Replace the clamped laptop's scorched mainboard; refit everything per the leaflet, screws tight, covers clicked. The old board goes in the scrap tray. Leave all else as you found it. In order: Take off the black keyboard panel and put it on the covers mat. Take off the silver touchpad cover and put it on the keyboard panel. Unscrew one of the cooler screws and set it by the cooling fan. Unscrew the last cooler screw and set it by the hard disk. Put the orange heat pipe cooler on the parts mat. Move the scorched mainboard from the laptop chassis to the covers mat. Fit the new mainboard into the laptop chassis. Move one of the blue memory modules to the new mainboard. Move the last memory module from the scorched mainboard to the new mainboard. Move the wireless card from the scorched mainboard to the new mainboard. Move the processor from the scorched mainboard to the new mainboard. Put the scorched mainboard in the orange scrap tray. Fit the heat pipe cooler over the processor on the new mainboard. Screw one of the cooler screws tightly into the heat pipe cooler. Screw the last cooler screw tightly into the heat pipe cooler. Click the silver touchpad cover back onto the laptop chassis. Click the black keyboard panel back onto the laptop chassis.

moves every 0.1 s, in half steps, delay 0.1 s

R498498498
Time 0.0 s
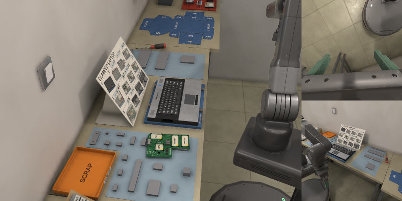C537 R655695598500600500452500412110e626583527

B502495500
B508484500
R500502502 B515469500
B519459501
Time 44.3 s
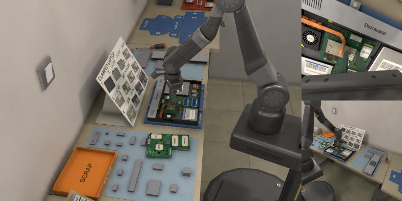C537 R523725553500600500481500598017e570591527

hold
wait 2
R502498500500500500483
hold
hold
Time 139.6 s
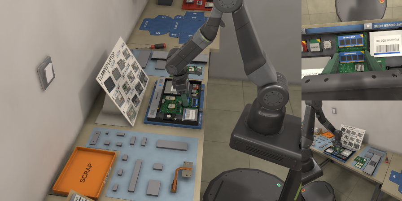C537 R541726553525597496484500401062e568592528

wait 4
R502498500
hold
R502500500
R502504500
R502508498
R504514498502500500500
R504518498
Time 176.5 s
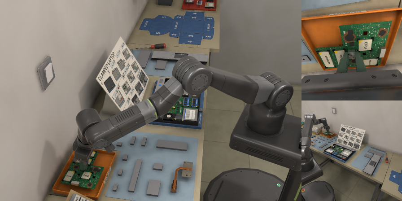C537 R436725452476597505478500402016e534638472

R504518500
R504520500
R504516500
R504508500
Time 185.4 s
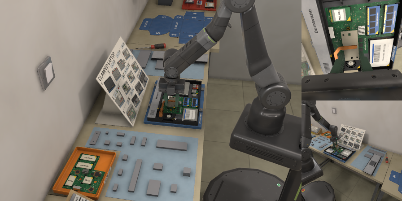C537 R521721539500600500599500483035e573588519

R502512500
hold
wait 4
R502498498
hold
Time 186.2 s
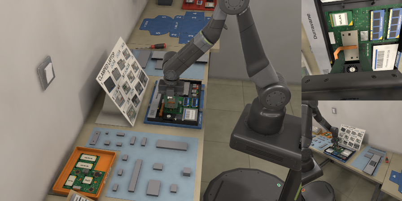C537 R521724540500600500599500483035e570590520

hold
hold
R502504500
R502510500
R502510500
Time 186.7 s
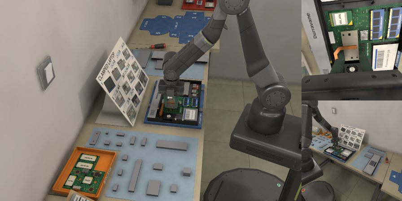C537 R521725540500600500599500483035e569590520

R502506500
R502502500
hold
hold
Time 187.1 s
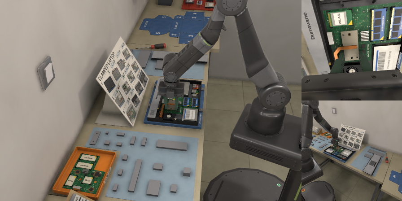C537 R521726540500600500599500483035e569591520

R502502500
R502504500
hold
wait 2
R502498500500502502510
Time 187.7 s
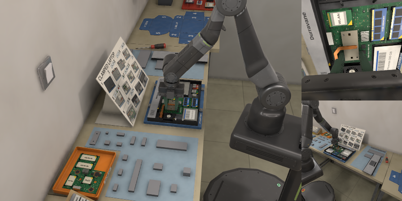C537 R521727540500600500599500483035e568591520

R502498500500502502507
R502498500500500500500
hold
hold
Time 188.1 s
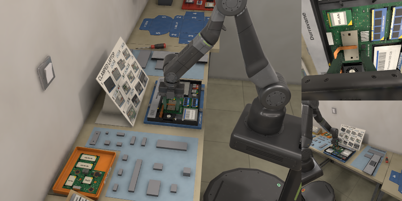C537 R521727540500600500598500482045e568591520

hold
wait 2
R504484496
R508470488
R522470460
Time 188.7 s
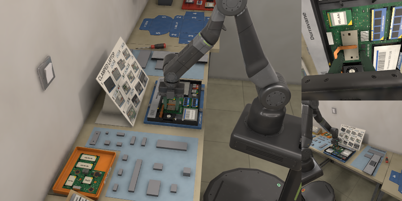C537 R521725539500600500598500482042e571589519

R536480432500500500475
R542488416
R542496416
R534500434498498500500
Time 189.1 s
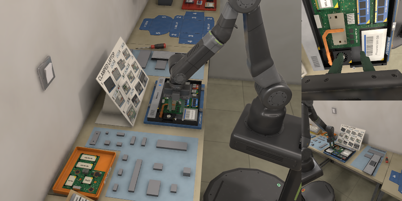C537 R527721527500600501598500482032e578586513

R524502458
R512500480
R504500494
hold
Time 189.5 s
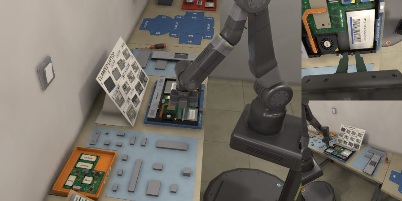C537 R533721517500600500599500483017e582585508

hold
hold
hold
R502504500
R502508500
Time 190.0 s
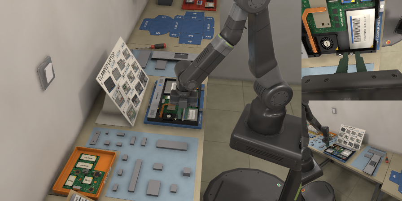C537 R533721517500600500599500483017e582585509

R502510500
R502508500
hold
hold
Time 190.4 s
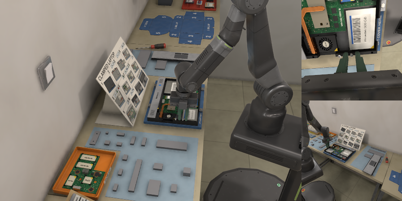C537 R533723517500600500599500483017e580585508

R500500500500500500497
hold
hold
hold
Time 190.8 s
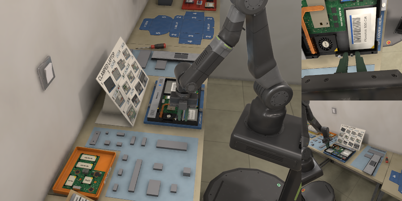C537 R533724516500600500599500483014e580586508

R502500502500500500497
hold
R502498500500500500497
R502498500
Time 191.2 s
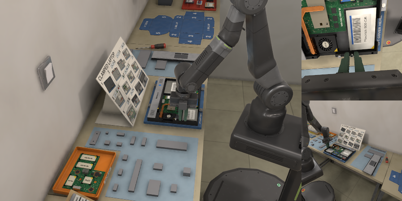C537 R533724517500600500599500483008e580586508

R502498500500500500497
hold
hold
hold
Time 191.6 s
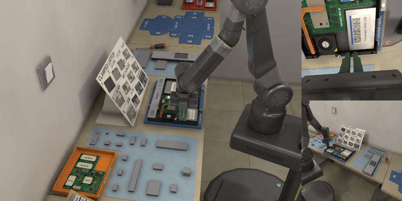C537 R533724517500600500599500483007e580586508

R500492500
R500486502500498500500
R498484508500486500500
R492486516500470500500
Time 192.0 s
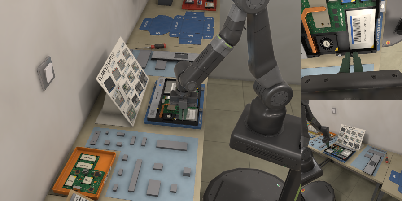C537 R533722517500600500599500485007e581585508

R486492528500448500500
R482498538500430500500
R478500546500418500500
R476500550500410500500
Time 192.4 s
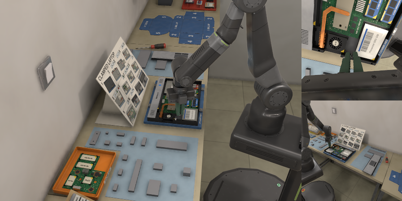C537 R529720523500600500596500527007e580585511

R474500552500406500500
R474500550500406502500
R478500544500416502500
R482500536500432500500
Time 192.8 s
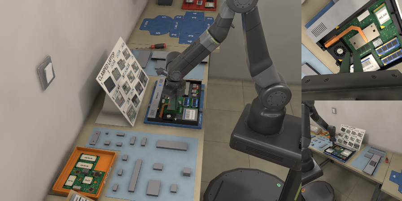C537 R523721534500600500557500582007e576587516

R488506524500452500500
R494512514500472500500
R500508506502488500500
hold
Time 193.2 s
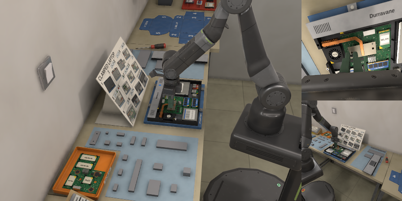C537 R521723539501600500529500596007e572589519

hold
R502500500
hold
R502504500
R502506500
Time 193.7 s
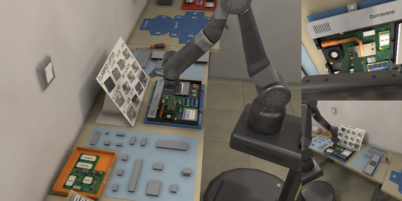C537 R521723539500600500529499596007e571589519

R502508500
R502508500
R502506500
R502506500
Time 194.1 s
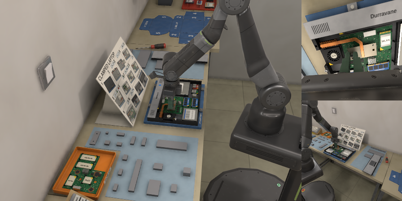C537 R521724539500600500529499596007e570590519

hold
hold
hold
R502498500498546500500
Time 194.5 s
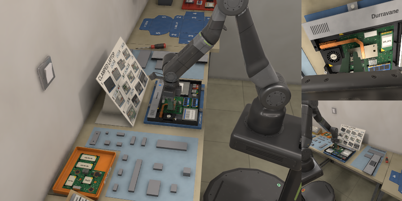C537 R521725539500600500529500596007e569590519

R502498500498592500500
R502498500500610500500
R502498500502610500500
R502498500500610500500
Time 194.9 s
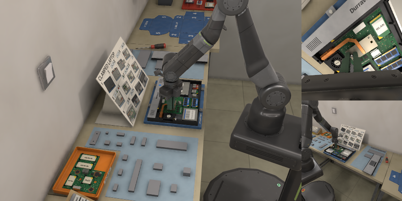C537 R521725539500600500574500567007e569590519

R502498500500612500500
R502498500500612500500
R502498500500612500500
R500498500500612500500
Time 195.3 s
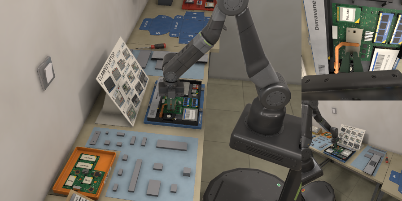C537 R521725539500600500600500490007e569590519

R500498500500612500500
R500498500500612500500
R500498500500612500500
R500498500500612500500
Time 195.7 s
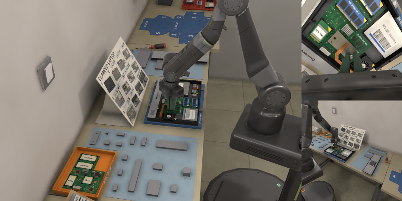C537 R521725539500600500560500420007e569590519

R500498500500610500500
R500498500500610500500
R500498500502612500500
R500498500502612500500
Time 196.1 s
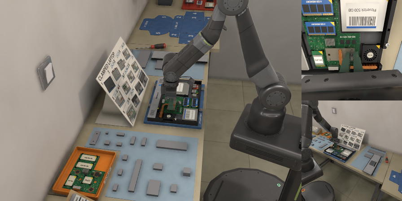C537 R521725539500600500481500402007e569591519

R500498500500612502500
R500498500500612502500
R500500500500612500500
R500498500500612500500
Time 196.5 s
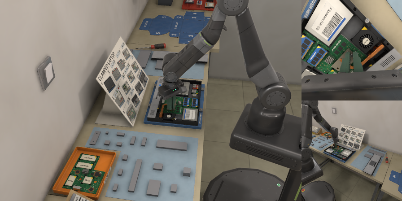C537 R521726539500600500414500449007e569591519

R500498500500612502500
R500498500500610502500
R502500500500610500500
R502500500500612500500
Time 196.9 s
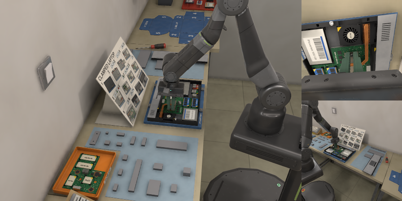C537 R521726539500600500408500538007e569591519

R502498500500612500500
R502498500500612500500
R502498500500604500500
R502496500502566500500
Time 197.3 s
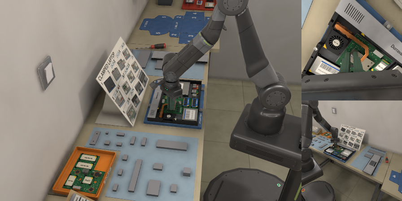C537 R521726539500600500457501590007e569591519

R502494500
hold
hold
R502496500500500500510
R502496500500492500500
